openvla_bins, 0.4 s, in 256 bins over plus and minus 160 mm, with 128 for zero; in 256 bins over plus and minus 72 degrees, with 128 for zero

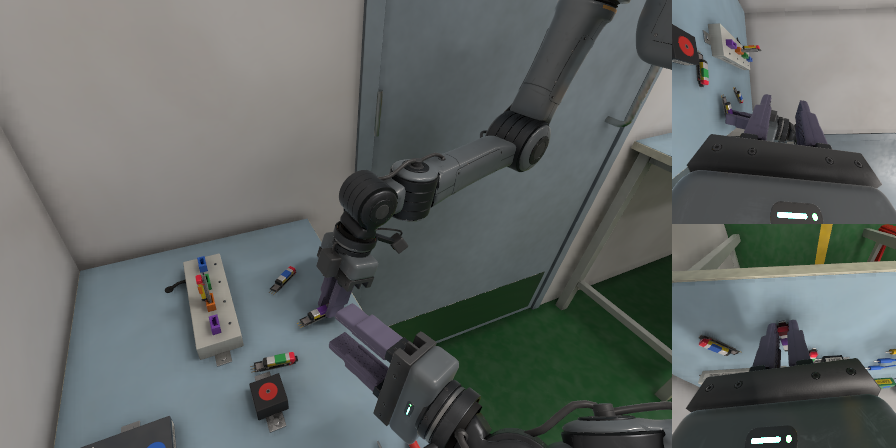R -9 139 664, -27 85 46, 52 53 -67, 16. L 13 125 449, -70 -45 56, 17 -86 -48, 36. Base. Camera 547, 2 -79 -61

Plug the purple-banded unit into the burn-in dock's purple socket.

130 99 77 124 118 127 26 128 128 128 128 128 128 98 128 128 128
